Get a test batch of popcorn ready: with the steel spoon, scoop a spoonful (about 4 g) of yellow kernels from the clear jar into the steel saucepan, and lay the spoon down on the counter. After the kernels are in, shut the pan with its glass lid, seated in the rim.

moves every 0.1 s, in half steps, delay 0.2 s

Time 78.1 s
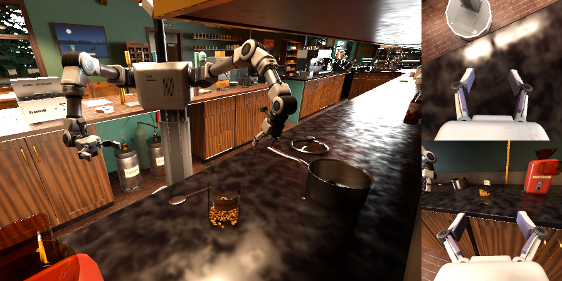C523 R404575410584504445445500416096e360503476 L559589456484588545597505524070e547495493

L607492544518562486500
L609488541521562485500
L609484538522562487500
L611478532525560486500
L605474526525558486500
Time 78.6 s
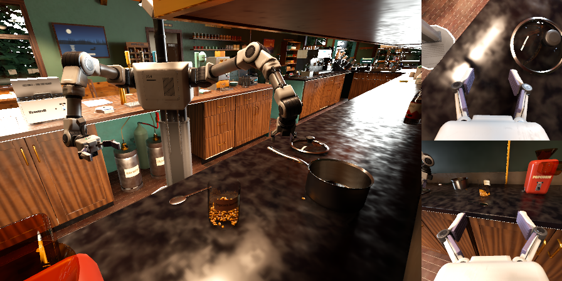C523 R404575410584504445445500416096e360503476 L585588466519581556596497472070e551497496

L597474520523552485500
L583478516522546487500
L561482512517534490500
L536486509510522493500
L518490506
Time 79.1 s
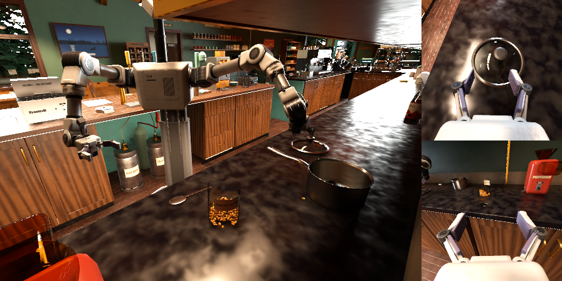C523 R404575410584504445445500416096e360503476 L608584471550567555575499434070e556500500

hold
hold
hold
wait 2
L499496502
hold
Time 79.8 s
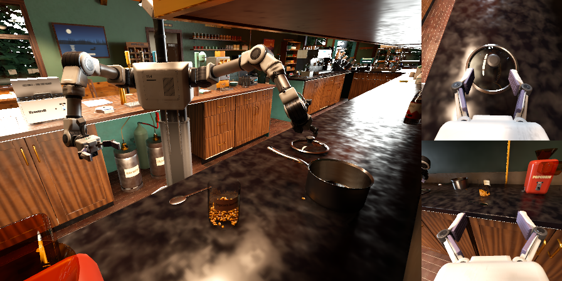C523 R404575410584504445445500416096e360503476 L612583472555564554570499429070e557500501

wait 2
L502502507
L509510512
L519520519500502500500
L527528525
L527530527
